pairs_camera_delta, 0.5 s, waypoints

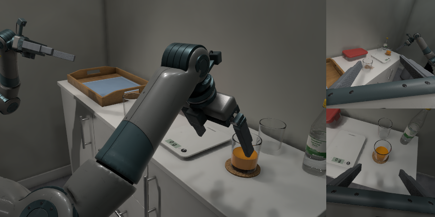R 147 77 685, 41 61 67, 69 27 -67, 128. L -381 -202 1053, 94 27 -23, -24 1 -97, 128. Camera 466, 1 -93 -38

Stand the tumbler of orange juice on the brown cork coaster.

R: position x=-9 y=-1 z=-8 rotation rx=+0.1 ry=-0.3 rz=+0.3 | L: position x=+1 y=+0 z=+0 rotation rx=+0.0 ry=-0.1 rz=+0.0
